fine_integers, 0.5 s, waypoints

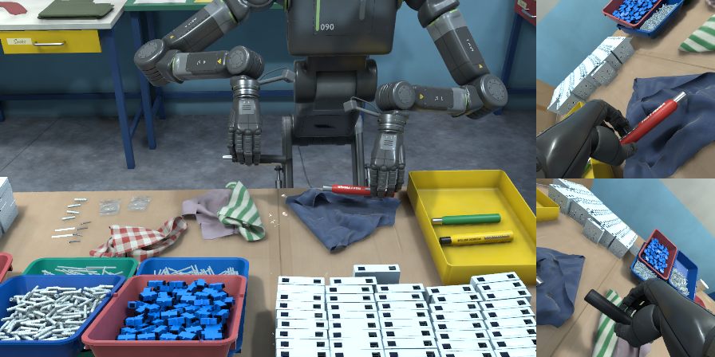R 412 -242 141, 8 1 -100, 100 -1 8, 18, tips 15 27 125, 21 60 125, 4 60 126, -12 59 122, -28 57 109. L 441 50 64, 1 0 -100, -97 26 -1, 17, tips 17 -29 125, 21 -61 126, 4 -60 125, -13 -57 122, -28 -56 109. Base. Camera 1562 -225 808, -85 1 -53, 2 100 -1
41224,-24157,14106,21927,21738,957,1850,1516,2654,12461,2092,6000,12522,389,6007,12604,-1217,5906,12167,-2803,5660,10927,44109,4958,6450,-19128,24876,-115,1658,1700,-2912,12508,2086,-6106,12608,443,-6034,12530,-1299,-5743,12215,-2799,-5576,10908,0,0,0

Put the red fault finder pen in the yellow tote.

41220,-24138,14132,21933,21744,961,373,1481,4076,12077,2063,5068,12223,403,5777,12533,-1228,5614,12089,-2796,5656,10929,44507,7787,10397,-20127,24064,-82,161,1723,-5092,11797,2030,-4895,12200,469,-5478,12282,-1254,-5418,12114,-2794,-5571,10910,3,3,1
